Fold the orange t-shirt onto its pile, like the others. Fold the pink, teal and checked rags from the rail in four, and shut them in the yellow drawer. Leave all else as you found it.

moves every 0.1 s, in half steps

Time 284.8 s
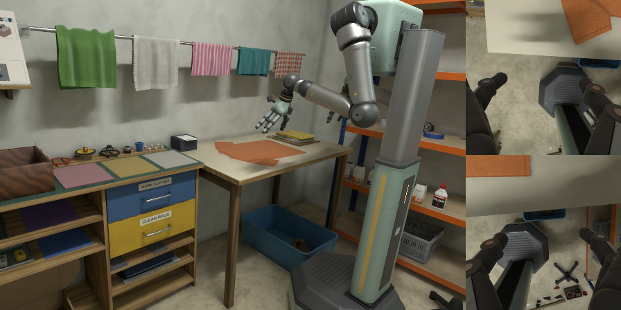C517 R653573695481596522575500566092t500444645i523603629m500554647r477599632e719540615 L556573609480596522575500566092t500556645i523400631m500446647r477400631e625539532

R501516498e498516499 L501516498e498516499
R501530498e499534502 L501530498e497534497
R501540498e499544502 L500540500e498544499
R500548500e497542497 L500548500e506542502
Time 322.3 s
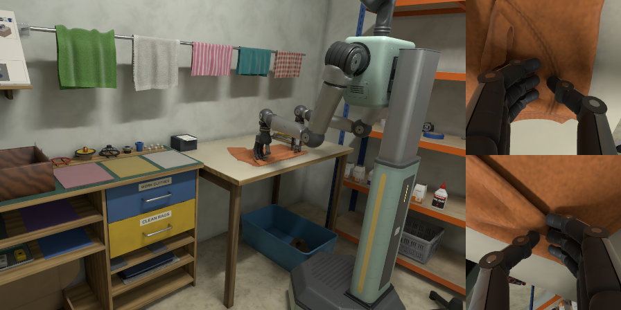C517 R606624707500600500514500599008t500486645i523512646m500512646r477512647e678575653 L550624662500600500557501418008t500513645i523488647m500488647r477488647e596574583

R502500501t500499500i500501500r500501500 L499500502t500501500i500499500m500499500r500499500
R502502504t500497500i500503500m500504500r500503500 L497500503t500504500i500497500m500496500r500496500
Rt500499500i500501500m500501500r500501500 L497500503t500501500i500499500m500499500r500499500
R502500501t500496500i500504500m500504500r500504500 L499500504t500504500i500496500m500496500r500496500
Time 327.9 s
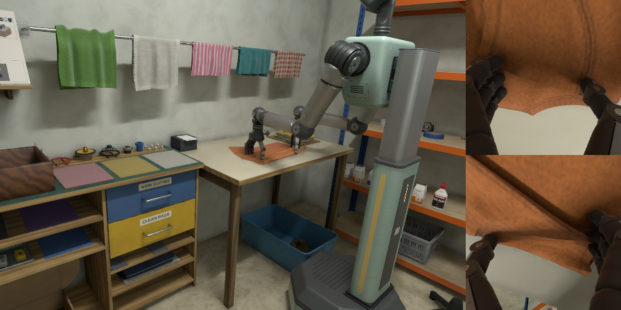C517 R608626719501600500514500599121t500430644i523563647m500569646r477569646e674573658 L542624674500600500557501418101t500559645i523441647m500441647r477441647e587568595

Rt500499501 Lt500512500i500488500m500489500r500489500
Rt500500501m500500501r500499501 Lt500510501i500489500m500489500r500489500
Rt500501501m500498501r500498501 Lt500509500
R501490498t500504501i500498500m500496501r500496501 L500490497t500494500i500504500m500504500r500504500
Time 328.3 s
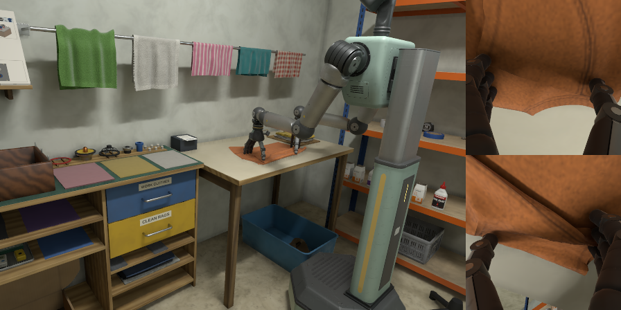C517 R608626719501600500514500599121t500431645i523563647m500569646r477568646e674573658 L542624674500600500557501418125t500571646i523429647m500429647r477429647e587568595

R501472498499500502500t500505500m500495500r500494500 L500474497498500499500i500508500m500508500r500508500
R503460500499496502500i500496500m500495500 L498462499t500489499i500510500m500510500r500511500
R503458503499490502500t500503500m500495500r500495500 L497460500500498500500t500491499i500509499m500509499r500510499
R505462504500486500500t500505500i500496500m500495500r500495500 L498464499i500510499m500510499r500510499
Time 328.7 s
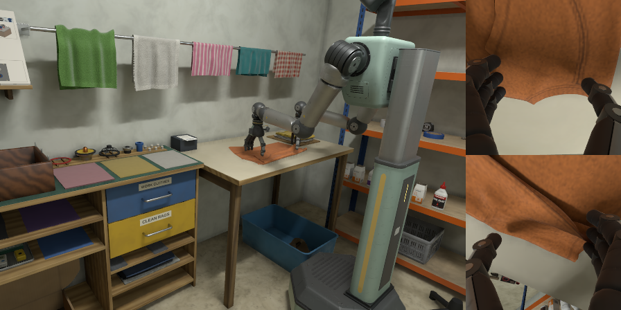C517 R608620720500600499511501599110t500435645i523560647m500563647r477562647e674572658 L541618674500600500558500418102t500560645i523440647m500440647r477441647e587567596

R505466504502482501500t500503500i500496500m500495500r500495500 L498468496500498500500t500496500i500510500m500510500r500509500
R506470505500478500500t500505500i500495500m500495500r500495500 L497472495500498500500t500496500i500505500m500505500r500505500
R508474507500478500500t500502500i500495500m500495500r500495500 L495476493500498500500t500494499i500506500m500506500r500505500
R508474509500478500500t500505500i500495500m500495500r500495500 L495478493500496500500t500492499i500505500m500505500r500505500
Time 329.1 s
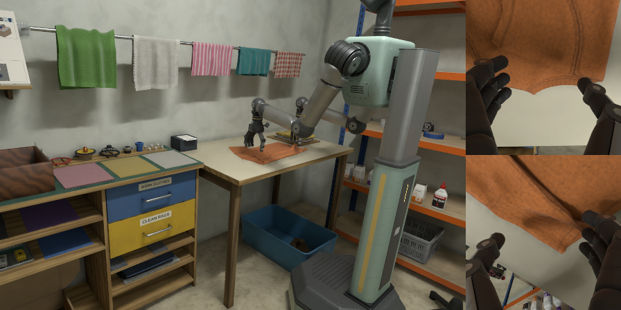C517 R609613721499600500495500600100t500440645i523555647m500557647r477556646e673572659 L541612673500600500559500419088t500554645i523449647m500449647r477449647e587567596

R511476509500478500500t500507500i500495500m500495500r500495500 L494478492t500493500i500505500m500505500r500505500
R512478511500476500500t500510499i500495500m500495500r500495500 L492480491500498500500i500505500m500505500r500505500
R512480511500476500500i500495500m500495500r500495500 L492482488500498500500t500503500i500501500m500501500r500501500
R512480513500478500500t500508500i500495500m500495500r500495500 L492482488500496500500t500501500i500503500m500503500r500503500
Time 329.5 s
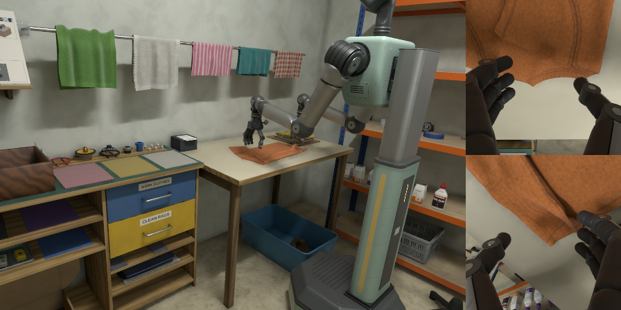C517 R612608724499600499476501597084t500449645i523549647m500551646r477549646e672571660 L539607671500600500561500421078t500550645i523455646m500455646r477455647e587567596

R515482513500478500500t500502500i500496500m500495500r500495500 L492484488t500497500i500504500m500504500r500504500
R518484516500478500500t500502500i500495500m500495500r500495500 L490486484500498500500t500495500i500505500m500505500r500505500
R518486516503478500500i500495500m500495500r500495500 L490488484500498500500t500495500i500504500m500504500r500504500
R520488517503478500500t500505500i500495500m500495500r500495500 L489488482500498500500t500496500i500505500m500505500r500505500
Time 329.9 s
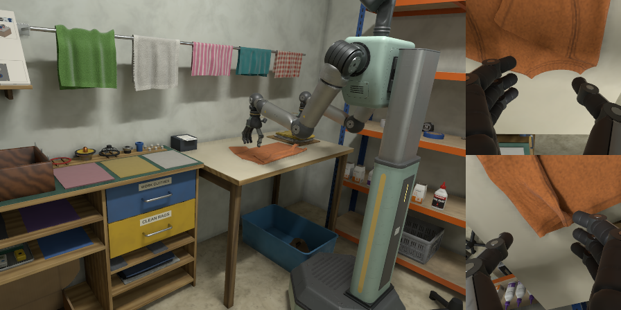C517 R615605727499600500462500592077t500451645i523544647m500546646r477544646e671571661 L537605668500600500562500422070t500547645i523459646m500459646r477459647e586567595

R521490518500478500500t500504500i500496500m500495500r500495500 L489488482500498500500t500496500
R521490521500478500500t500506500i500495500m500495500r500495500 L487490481500496500500t500496500i500505500m500505500r500505500
R521492521500476500500t500508500i500495500m500495500r500495500 L486492480t500495500i500503500m500503500r500503500
R521494521500478500500t500510500i500495500m500495500r500495500 L486494480500498500500t500495500i500504500m500504500r500504500
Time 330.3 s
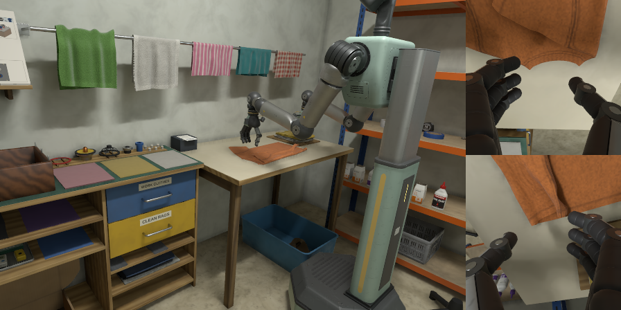C517 R620603733499600500445500583064t500458645i523538647m500539646r477538646e670570662 L533603664501600500564500423061t500542645i523464647m500464647r477464647e586568594

R521494521500480500500t500505500i500496500m500495500r500495500 L487496481500498500500t500495500
R520496517500484500500t500505500i500496500m500495500r500496500 L489498482t500495500i500503500m500503500r500503500
R515498513500488500500i500498500m500499500r500499500 L492498485500498500500t500495500
R511498509501492498500t500514498i500493499m500494499r500494499 L496498489t500494499i500503500m500503500r500504500
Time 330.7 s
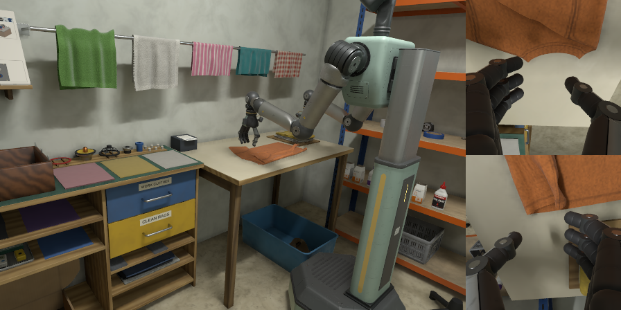C517 R623603737499600499436500577054t500464645i523534647m500535646r477534646e670570664 L531603661501600500565500424052t500537645i523467647m500467647r477467647e585568592

Rt500502500i500499500m500498500r500499500 L498498493t500499500i500501500m500501500r500501500
R503498500500498500500t500508499i500496500m500495500r500495500 Lt500499500
Rt500496501i500502501m500501501r500501501 Li500499500m500499500r500499500
Ri500502500
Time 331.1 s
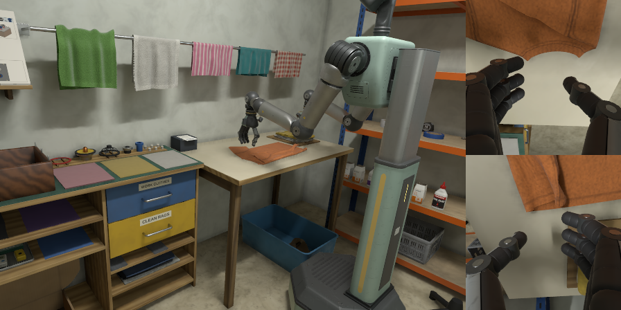C517 R624603737500600499434500576044t500469644i523531647m500531646r477531646e670569664 L531603660501600500565500424050t500535645i523468647m500468647r477468647e585569592

Ri500502500r500502500 B500503500
Rt500498500 B500514500
B500529499
B500543498
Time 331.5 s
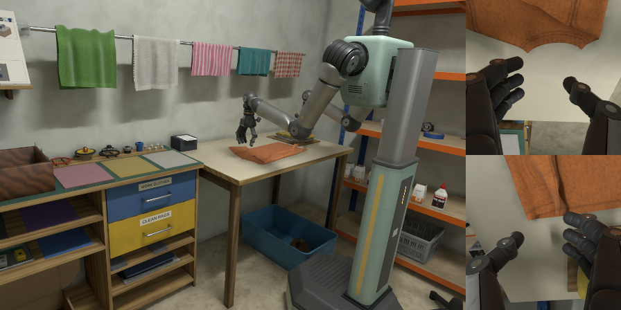C517 R619603733499600499435500576050t500466645i523533647m500533647r477533647e666569660 L526602656500600500565500424050t500535645i523467647m500467647r477467647e581569588

B500553499
B499557499
B499554499
B500546498
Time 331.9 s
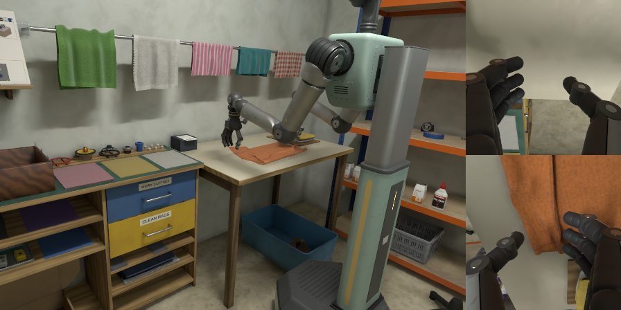C517 R600603715500600500435500576050t500466645i523533647m500533647r477533646e648569645 L506603639501600500565500424050t500535645i523467647m500467647r477467647e563569573

B500533499
L508496507499500502500 B500518500
B503507496
B513508484
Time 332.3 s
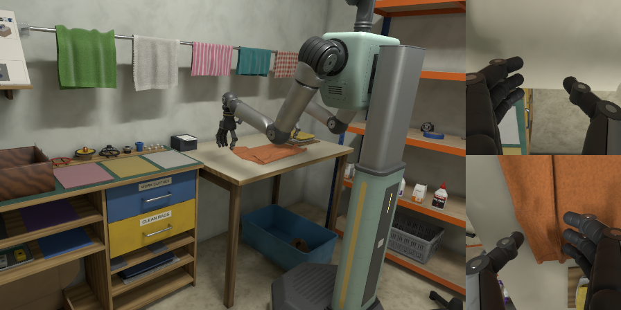C517 R595603711500600500435500576050t500466645i523533647m500533647r477533646e641569639 L501603636501600500565500424050t500535645i523467647m500467647r477467647e556568567

B525517469
B537526456
B544531449
B546533446
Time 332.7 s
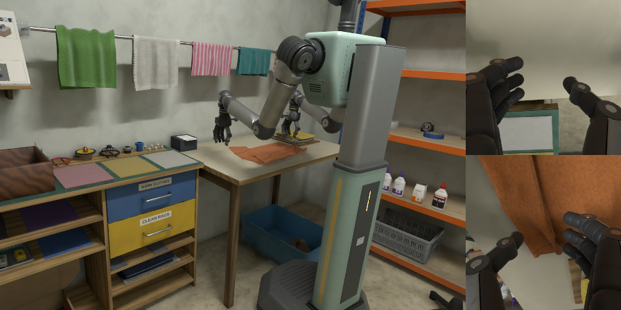C517 R597603722500600499447500585050t500466645i523533647m500533647r477533646e634569642 L494603660501600500553500415050t500535645i523467647m500467647r477467647e540568582

B541529450
L509494496 B533523459
B521514474
B508505489
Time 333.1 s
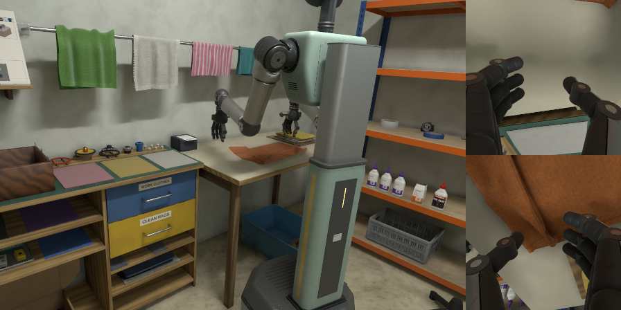C517 R600603729500600499456501590050t500466645i523533647m500533647r477533646e627570646 L491603679501600499544499410050t500535645i523467647m500467647r477467647e527569597

hold
hold
hold
hold
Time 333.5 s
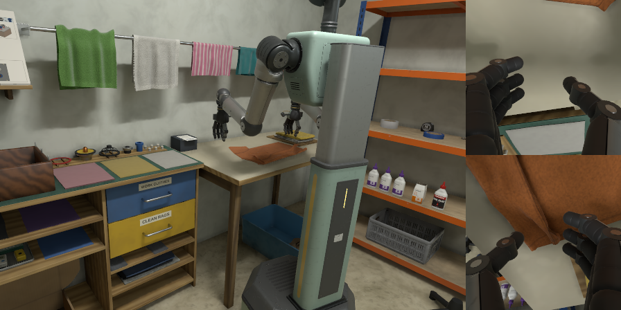C517 R601603728499600500456500590050t500466645i523533647m500533647r477533646e627569646 L492602677500600500544500410050t500535645i523467647m500467647r477467647e527569598

hold
hold
hold
hold
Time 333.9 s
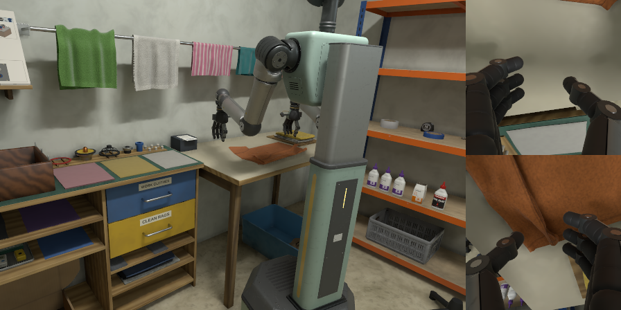C517 R601603728500600499456500590050t500466645i523533647m500533647r477533646e627569646 L491603678500600500544500410050t500535645i523467647m500467647r477467647e527568598

hold
R495498511500496500500t500501500m500499500 L507498513500496500500t500499500
R490498524500494500500t500502500i500498500m500498500r500498500 L512498529500494500500t500494499i500503500m500503500r500503500
R487496536500492500500t500503500 L518498545500492500500t500499500i500501500m500501500r500502500
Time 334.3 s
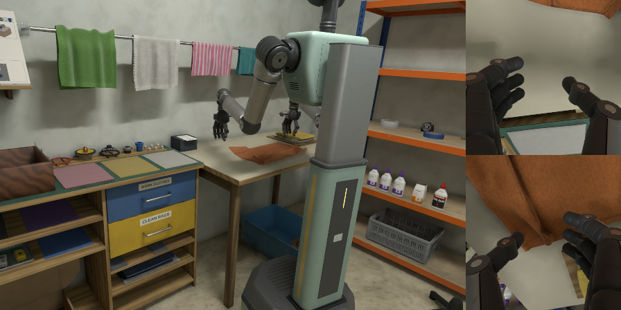C517 R599603732500600499453501588048t500466645i523532647m500532647r477532647e626568649 L493603682500600500547499412047t500533645i523468647m500468647r477468647e526567600

R483496543500488500500t500511498i500494499m500494499r500494499 L522496554500488500500t500496500i500504500m500504500r500504500
R482496545502486501500t500503500i500497500m500497500r500498500 L528494556502488501500t500493498i500504499m500504499r500504499
R482496545502488501500t500504500i500498500m500497500r500498500 L527494554502488501500t500499500i500501500m500501500r500501500
R481496542502488501500t500512497i500493499m500492499r500493499 L525496553502486501500t500497500i500503500m500503500r500503500
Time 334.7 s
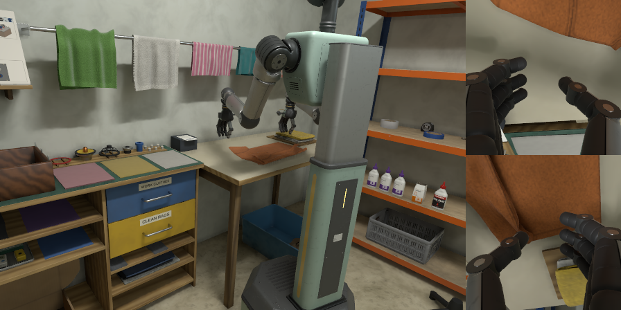C517 R595602742500600499445500584038t500472645i523529646m500528647r477529646e625563658 L499602695500600500555500416041t500529644i523471646m500471646r477471646e525562608

R480494544502488501500t500502500i500498500m500497500r500498500 L524496555500488500500t500497500i500502500m500502500r500502500
R480496544500488500500t500501500 L526494556500488500500t500486497i500508499m500508499r500508499
R482496545500488500500t500505499i500497500m500497499r500497500 L526494556502488501500t500499500i500502500m500502500r500502500
R482496545502486501500t500499501i500499500m500499500r500500501 L524496555502488501500t500499501i500504500m500504500r500503500
